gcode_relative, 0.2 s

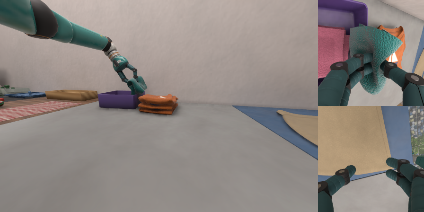R 446 -275 182, 0 1 -100, -100 -4 0, 53, tips 0 -36 145, 12 34 147, -12 34 146. L 615 488 137, 26 -52 -82, 25 -78 57, 5, tips 0 20 146, 12 -2 146, -12 -1 146. Base. Head 32 14. Camera 174 49 153, 83 51 -25, 52 -85 0

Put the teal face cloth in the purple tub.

T1 G91 G1 X0.0 Y0.0 Z0.0 A0.0 B0.0 C0.0 S53.2
T2 G91 G1 X-0.7 Y3.1 Z-3.6 A0.0 B0.0 C0.0 S0.2
